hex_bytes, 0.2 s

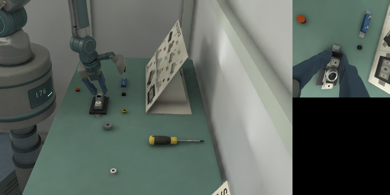R -165 726 1206, 24 94 22, 97 -24 -3, 28. Camera 1601, 1 53 85, 100 -3 0

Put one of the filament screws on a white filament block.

8958237947FE88182FD06
